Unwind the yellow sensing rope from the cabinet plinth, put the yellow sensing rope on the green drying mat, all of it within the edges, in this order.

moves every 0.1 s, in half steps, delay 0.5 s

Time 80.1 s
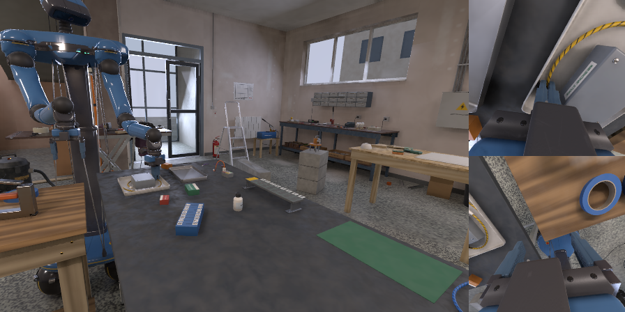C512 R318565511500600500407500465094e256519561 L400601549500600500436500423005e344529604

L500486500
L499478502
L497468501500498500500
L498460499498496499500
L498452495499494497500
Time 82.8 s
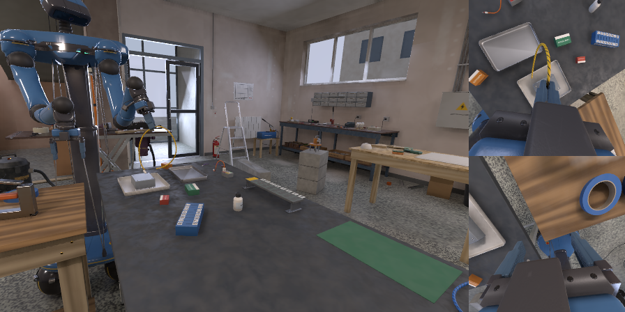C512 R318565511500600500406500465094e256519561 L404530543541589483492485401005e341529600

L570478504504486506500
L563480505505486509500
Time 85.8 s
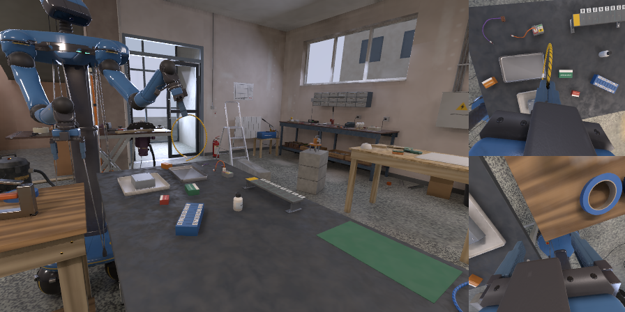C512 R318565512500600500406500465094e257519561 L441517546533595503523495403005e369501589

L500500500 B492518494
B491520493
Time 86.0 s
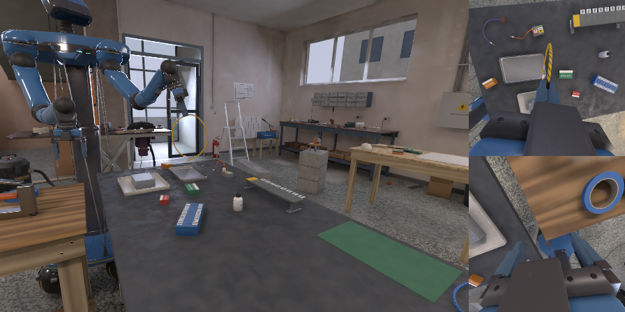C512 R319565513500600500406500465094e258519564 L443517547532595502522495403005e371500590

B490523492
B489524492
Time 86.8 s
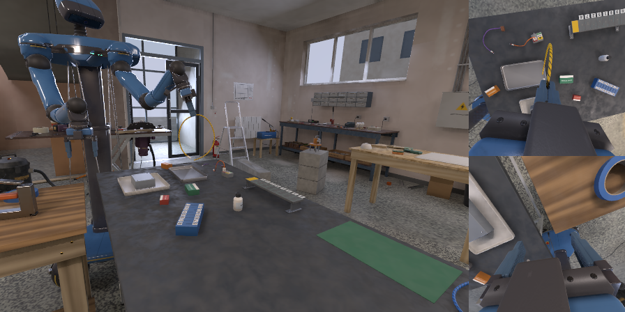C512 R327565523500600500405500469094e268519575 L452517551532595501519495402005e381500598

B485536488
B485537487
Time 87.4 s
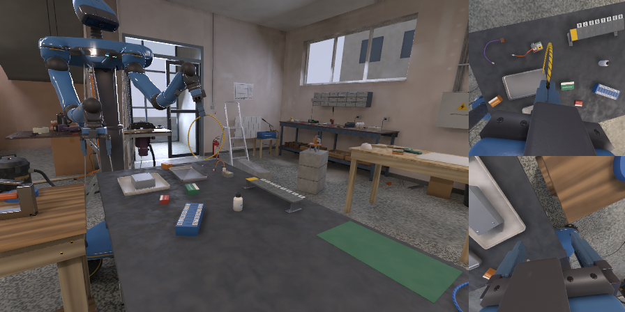C512 R338565535500600500403500474094e283519592 L464517557532595499513495401005e398500608

B481543485
B481544485
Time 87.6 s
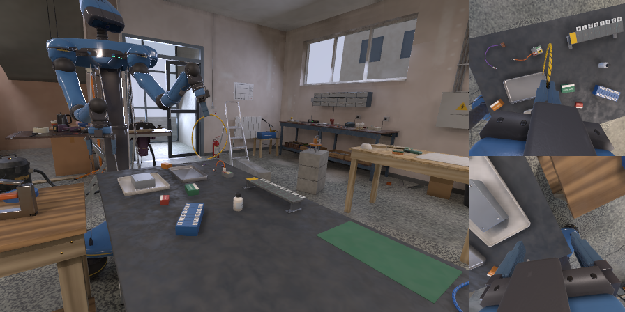C512 R343565540500600500403500476094e289519598 L469517559532595499511495401005e404500611

B481545485
B481545484
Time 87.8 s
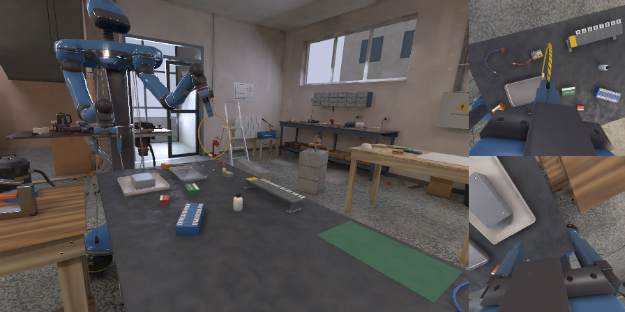C512 R347565545500600500402500478094e295519603 L474517561532595498509495401005e410500615

B481546484
B480547484
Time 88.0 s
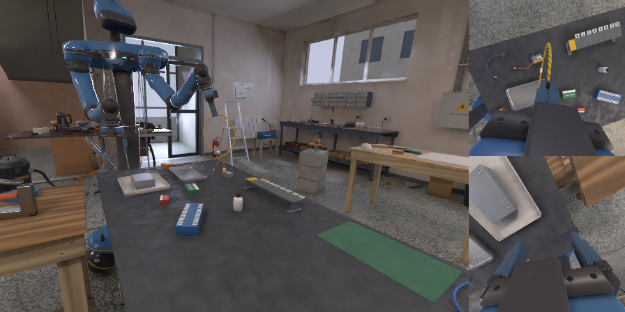C512 R353565550500600500402500480094e302519610 L480517564532595497507495400005e417500618

B480547484
B479548483
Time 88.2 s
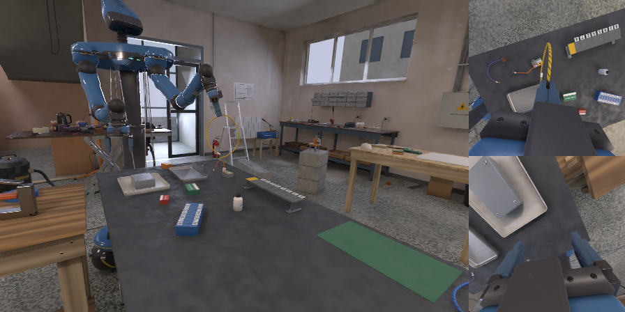C512 R358565555500600500402500482094e309519616 L486517566532595497505495400005e424500622

B479548483
B479548483
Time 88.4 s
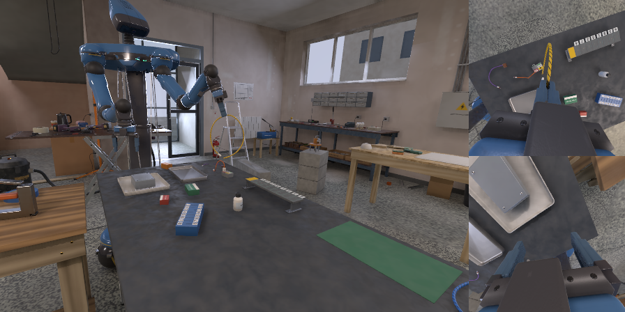C512 R364565560500600500401500485094e316519622 L492517568532595496502495400005e432500625

B479549484
B479549484
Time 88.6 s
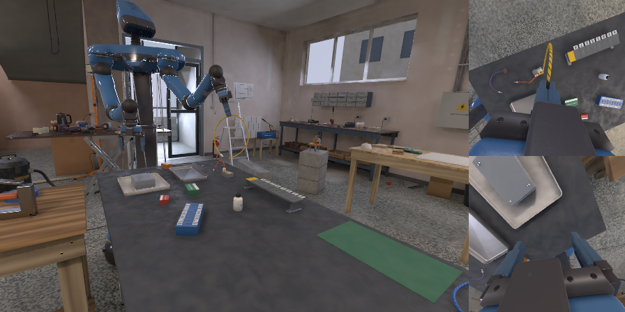C512 R370565565500600500401500487094e324519628 L498517569531595495500495400005e440500629

B480549483
B480549483
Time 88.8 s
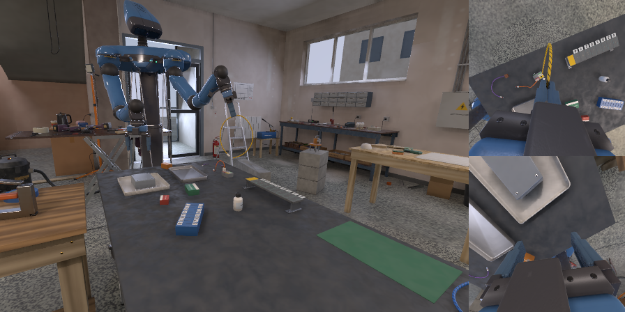C512 R377565570500600500401500490094e332519635 L505517571531595494497495400005e448500632

B479549483
B479548483
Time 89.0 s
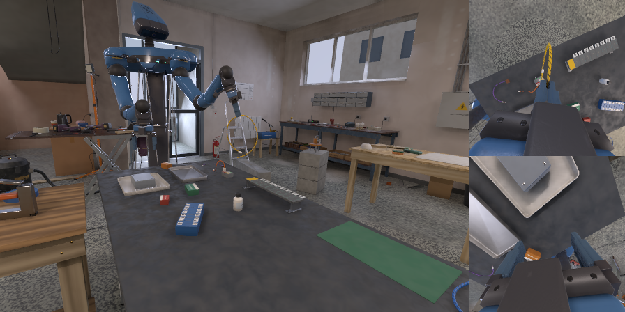C512 R383565575500600500400500492094e340519641 L511517573531595493495495400005e456500635

B479548483
B480548484
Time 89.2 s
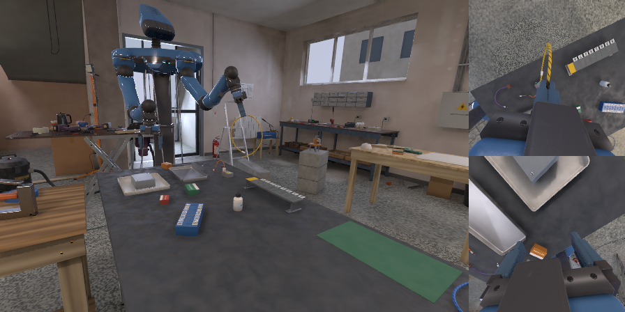C512 R390565579500600500400500495094e349519647 L518517574531595493492495400005e464500638

B480547484
B480547484
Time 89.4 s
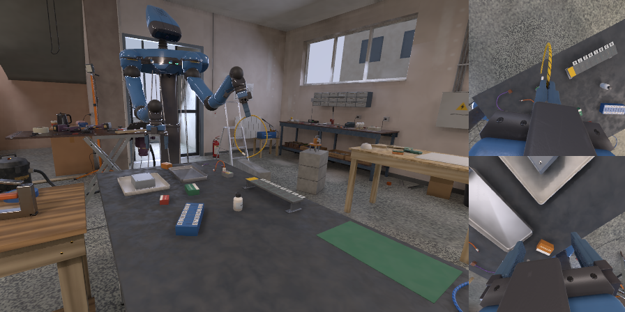C512 R397565584500600500400500498094e357519652 L525517575531595492490495401005e473500641

B480546484
B481545485
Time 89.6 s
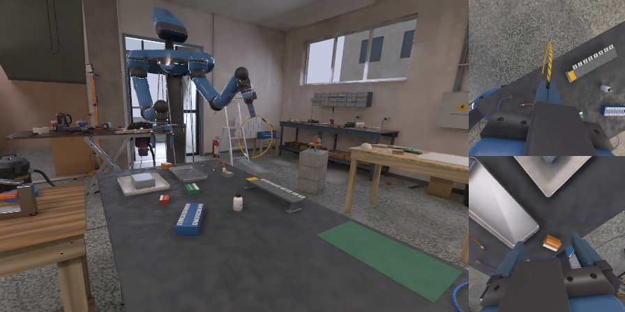C512 R404565588500600500400500500094e366519658 L531517576531595491487495401005e481500643

B481544485
B482543485
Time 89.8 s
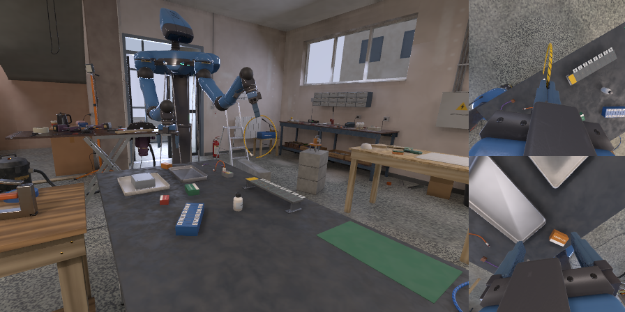C512 R411565592500600500400500503094e375519663 L538517578530595490485495401005e489500645

B482542485
B482541486
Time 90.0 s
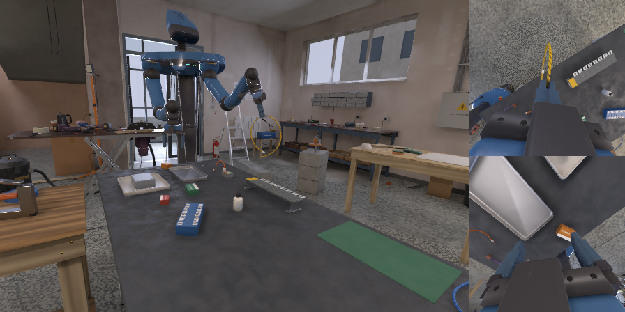C512 R418565596500600500400500505094e383519667 L545517578530595489482495402005e497500647

B482541486
B483540487
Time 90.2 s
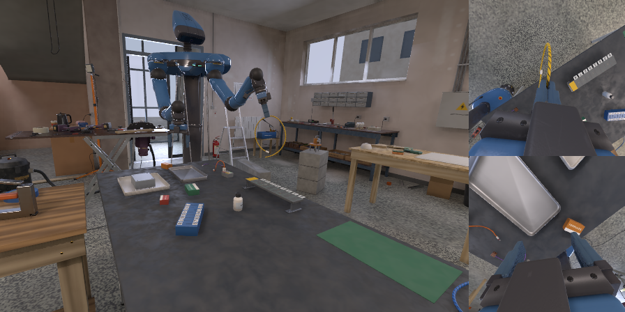C512 R425565600500600500400500507094e392519672 L551517579530595489480495402005e505500649

B484538487
B485536488
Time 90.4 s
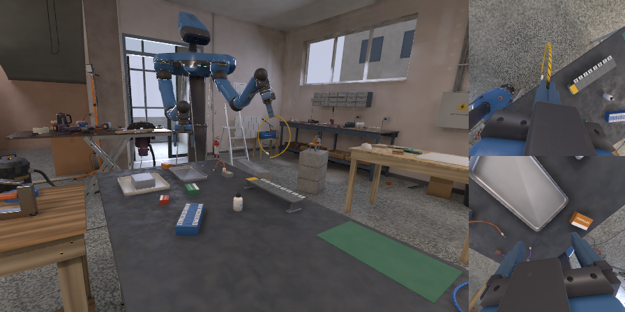C512 R431565603500600500400500510094e399519675 L557517579530595488478495403005e512500650

B485535488
B486533488
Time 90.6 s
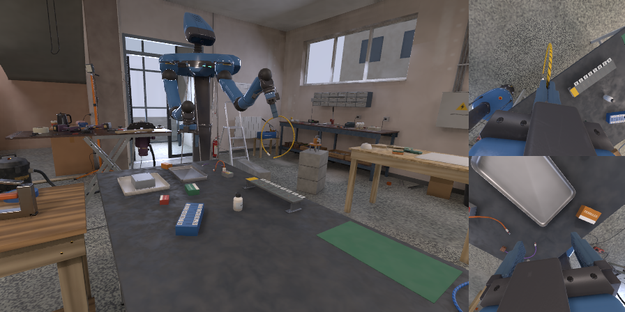C512 R437565606500600500401500512094e407519679 L562517579529595487476495403005e520500651

B486531489
B487530490
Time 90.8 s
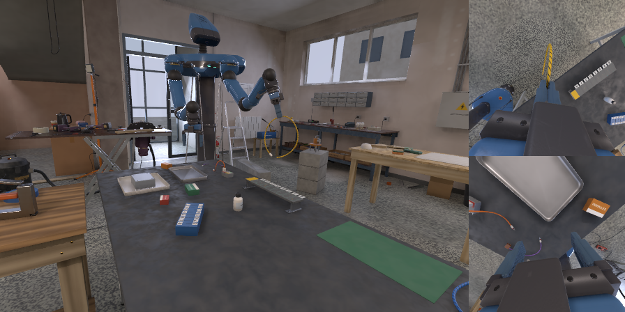C512 R444565609500600500401500514094e415519682 L568517580529595487474495404005e527500652

B488529490
B488527490
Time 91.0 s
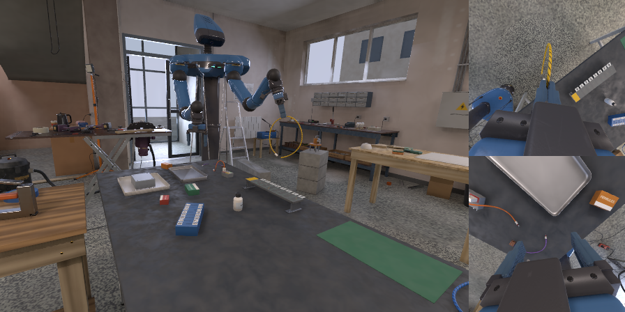C512 R449565611500600500401500516094e422519685 L574517580529595486472495404005e533500653

B489525491
B490524492
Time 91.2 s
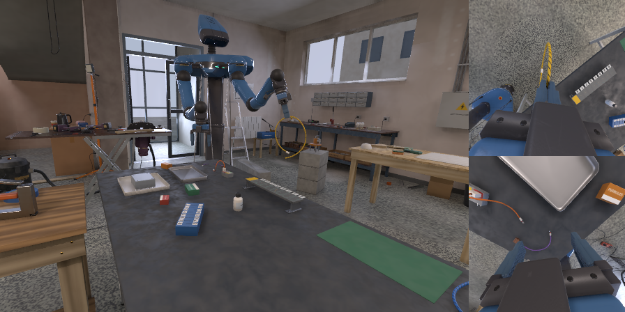C512 R454565613500600500402500518094e428519688 L578517579528595486470495405005e538500653

B491522493
B491519493
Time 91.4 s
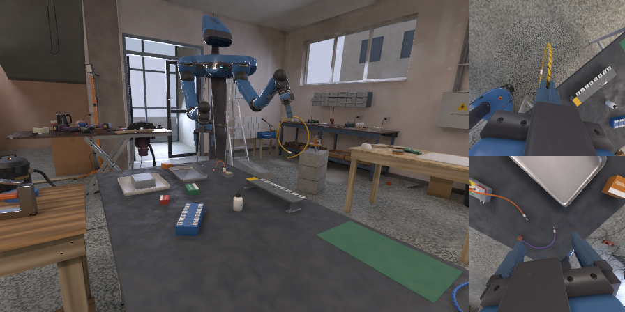C512 R459565615500600500402500519094e434519690 L582517579528595485469495405005e544500654

B492517494
B493516495
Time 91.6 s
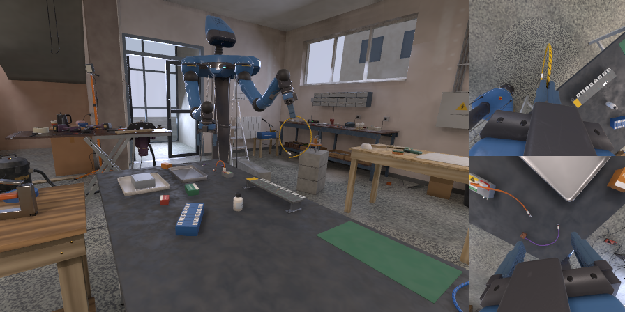C512 R463565616500600500402500521094e439519692 L585517579528595485467495406005e548500654

B494514495
B495512496
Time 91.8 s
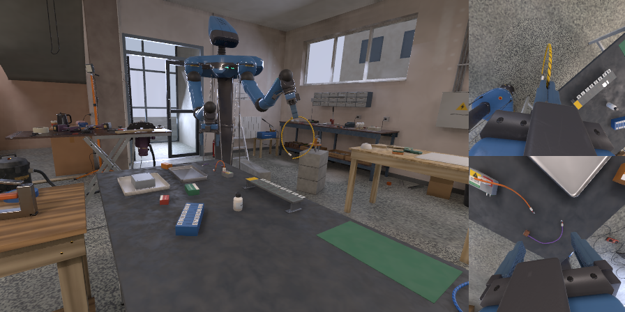C512 R467565618500600500402500522094e443519693 L589517579528595485466495406005e552500654

B496510497
B497508497
